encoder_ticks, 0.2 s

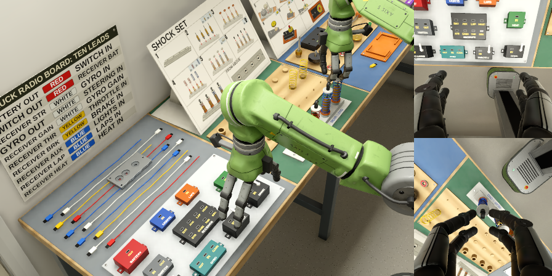R joints 0 -4 63 50 127 138 -11, 534 -199 129, 0 0 -100, -74 67 0, 21, tips 18 -19 147, 18 18 146, -18 19 146, -18 -18 147. L joints 16 -13 63 66 113 157 -174, 472 311 152, 0 0 -100, 0 -100 0, 126, tips 18 74 147, 18 -74 147, -18 -74 147, -18 74 147. Torso joints 815. Base. Camera 117 815 910, 49 -54 -69, -79 -61 -8
2051,1997,2765,2613,3498,3619,1927,21,18,-19,147,18,18,146,-18,19,146,-18,-18,147,2233,1901,2770,2795,3329,3830,71,126,18,74,147,18,-74,147,-18,-74,147,-18,74,147,815,0,0,2048

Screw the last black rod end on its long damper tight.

2045,1953,2831,2574,3520,3589,1602,22,18,-19,147,18,19,146,-18,19,146,-18,-19,147,2233,1901,2769,2795,3329,3830,71,126,18,74,147,18,-74,147,-18,-74,147,-18,74,147,815,0,0,2048
